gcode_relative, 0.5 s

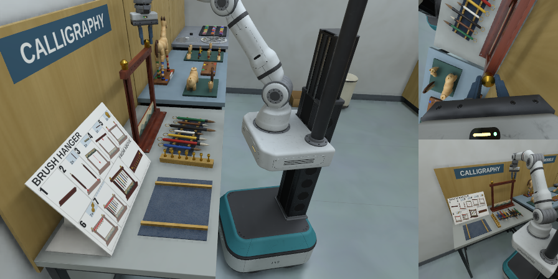R 590 -312 382, 0 0 -100, 96 29 0, 29. Base. Camera 507 957 687, -14 -82 -56, -99 16 2

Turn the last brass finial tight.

G91 G1 X0.3 Y0.0 Z-0.1 A0.2 B0.0 C-59.0 S0.0
